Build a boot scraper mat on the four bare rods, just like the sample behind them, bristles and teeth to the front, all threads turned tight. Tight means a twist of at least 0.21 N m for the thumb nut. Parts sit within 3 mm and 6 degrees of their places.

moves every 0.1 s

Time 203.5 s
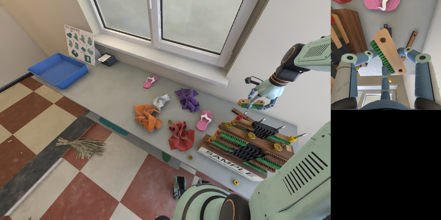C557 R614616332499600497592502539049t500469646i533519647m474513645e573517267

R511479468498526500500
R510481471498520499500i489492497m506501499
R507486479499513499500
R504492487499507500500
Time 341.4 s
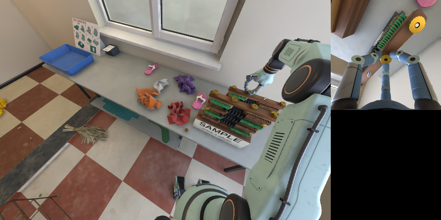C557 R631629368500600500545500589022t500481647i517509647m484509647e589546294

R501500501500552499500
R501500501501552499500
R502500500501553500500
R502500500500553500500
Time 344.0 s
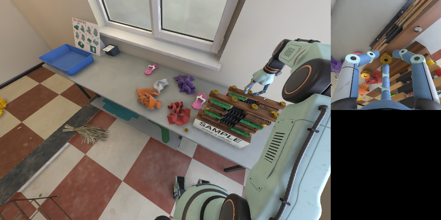C557 R631629368500600500485500401036t500474646i523513647m478513647e589546294

R500500500500442500500
R500500500500441500500
R500500500500440500500
R500500500500441500500
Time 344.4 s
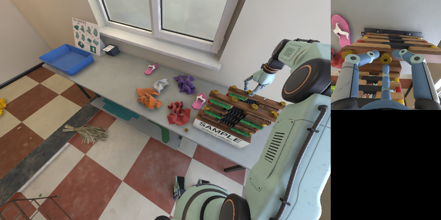C557 R631629368500600500559500419036t500474646i523513647m478513647e589546294

R500500500500442501500
R500500500500442501500
R501501500500441500500
R501500500500440500500
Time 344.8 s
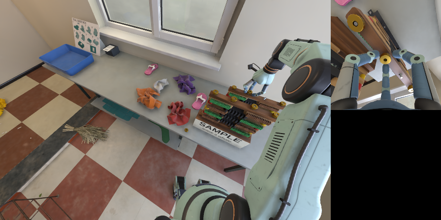C557 R631630368500600500600500506036t500474646i523513647m478513647e589546294

R500500500500441500500
R500500500500442500500
R500500500500441501500
R500500500499441501500
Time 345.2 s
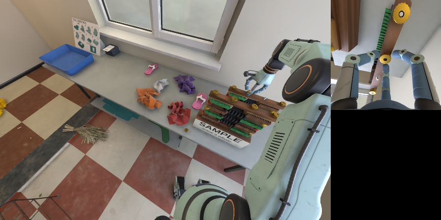C557 R631629368500600501558499582036t500474646i523513647m478513647e589546294

R500500500500441500500
R500500500500441500500
R500500499500441500500
R500501500500441500500
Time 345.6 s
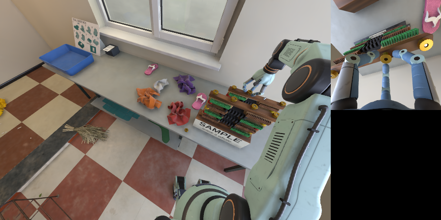C557 R631630368500600500471500596036t500474646i523513647m478513647e589546294

R500500500500441500500
R500500500500441500500
R500500500500441500500
R500500500500441500500
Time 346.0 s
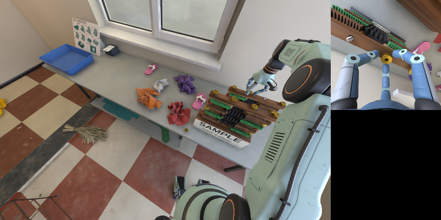C557 R631630368500600501407500538036t500474646i523513647m478513647e589546294

R500500500499441500500
R500500500500441500500t500505500i495497500m505497500
R499500500500442500500t500503500i498499499m502499499
R500500500500446500500t500504499i494497498m506496498
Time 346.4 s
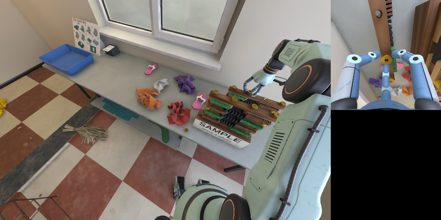C557 R631630368500600500412500452029t500477646i520512646m480511647e589546294

R500500500500465500500t500505500i496498500m505497500
R500500500500488500500i498498501m503498501
Ri502501501m499502501
Rt500501499i498499499m503499498
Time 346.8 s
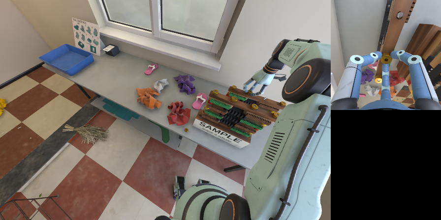C557 R631629368500600500432500427025t500481647i518511647m481510647e589546294

R500501500500505500500t500504498i493496497m508496496
R500500500500525500500t500507496i490494495m512493494
R500500500500547500500t500507497i489494495m512493495
R501500500500557500500t500507497
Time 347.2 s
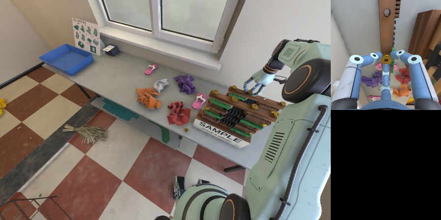C557 R631630368500600500410500457022t500482646i518510646m483510646e589546294

R501500500500559500500m510493495
R500500500500559500500
R500500500500559500500
R500500500500559500500
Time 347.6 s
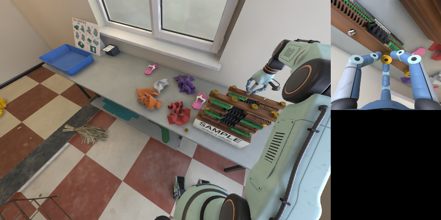C557 R631630368500600500410500543022t500482646i518509646m484510646e589546294

R500500500500559499500
R500500501500559499500
R500500501500559500500i489497495m509492495
R500500501500559500500
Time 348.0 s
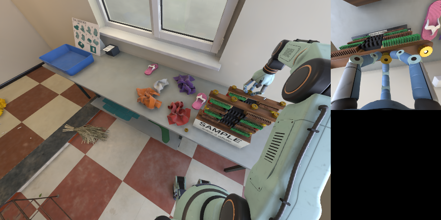C557 R631630368500600500478500597022t500481646i518509646m484509646e589546294

R500500501500559500500
R501500501500558500500
R501500500500558500500
R501500500500559499500
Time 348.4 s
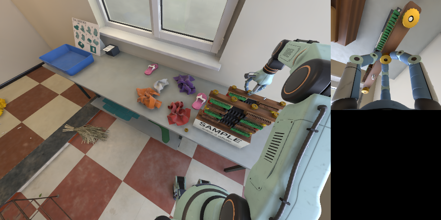C557 R631630368500600500561500579022t500481646i517509645m483508646e589546294

R501500501500560499500
R501500501501559500500
R501500500501559500500i491497497m510495495
R501500500500559499500
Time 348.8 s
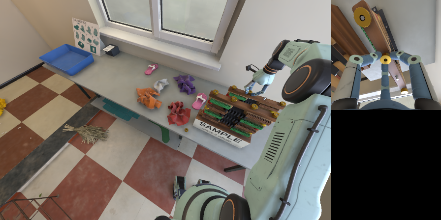C557 R631630368500600500599500512022t500480646i516510645m482507646e589546294

R501500501500559499500
R501500501500559499500
R501500500500559500500
R501500500500558500500
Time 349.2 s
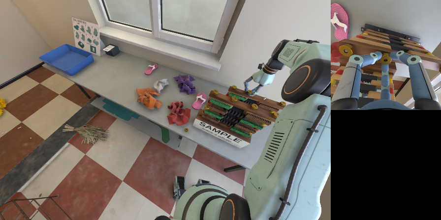C557 R631630368500600500564500423022t500481646i516510646m482508646e589546294

R501500500500559499500
R500500500500559499500
R500500500500556499500t500506497i494497497m509496496
R501500500500535500500t500502499i498499499m503498499
